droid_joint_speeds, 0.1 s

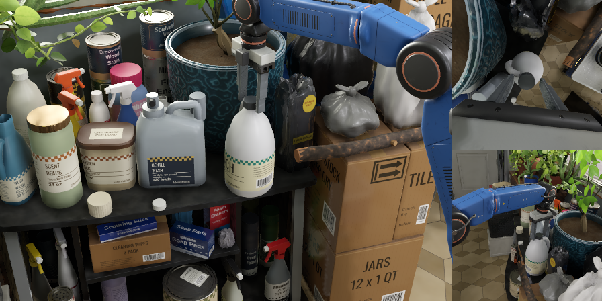R joints -28 21 75 1 83 101, 921 285 279, -1 1 -100, -95 -31 0, 71. Camera -459 764 1112, 79 -23 -56, -28 -96 0

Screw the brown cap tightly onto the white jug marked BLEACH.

[0.00, 0.00, -0.07, 0.00, 0.08, 0.00, 0.45]
